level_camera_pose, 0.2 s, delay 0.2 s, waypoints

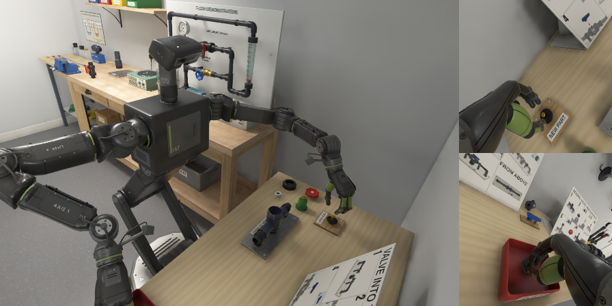R -206 678 334, 12 96 -26, 41 -29 -86, 8, tips 15 35 124, 24 59 125, 7 57 126, -10 43 56, -22 42 51. L 409 627 707, 0 100 0, -48 0 88, 31, tips 15 -23 124, 24 -69 126, 6 -69 125, -10 -40 66, -21 -39 59. Base. Camera 713, 3 51 86, 100 -5 0
R449669334512596474541471414008t500500500i500500500m500500500r500500500l500500500 L602657427500600500452500588031t500500500i500500500m500500500r500500500l500500500 B500500500

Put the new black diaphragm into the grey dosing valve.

R449670334512596474542471414030t500490500i500510500m500513499r500498506l501497507 L602657427500600500452500588022t500492499i500505498m500504498r500500498l500499499
